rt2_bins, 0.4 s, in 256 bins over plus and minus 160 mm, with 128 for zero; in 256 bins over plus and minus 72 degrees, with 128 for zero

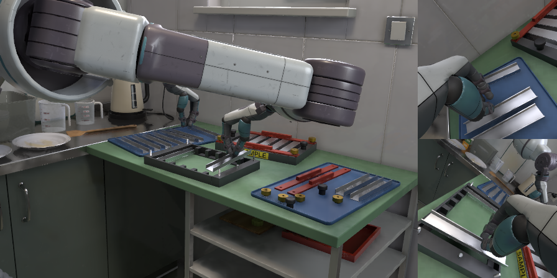R 690 -67 70, 2 15 -99, -13 98 15, 0, tips 21 49 153, 31 66 154, 6 67 154. L 850 326 61, -6 0 -100, -100 1 6, 7, tips 21 -45 153, 30 -71 155, 6 -72 155. Base. Camera -315 -945 477, 69 67 -27, 71 -71 2

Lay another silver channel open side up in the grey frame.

0 128 128 119 133 129 126 255 128 128 128 128 128 128 128 128 128 126 127 108 128 128 129 241 128 128 128 128 128 128 128 128 128 128 128 128
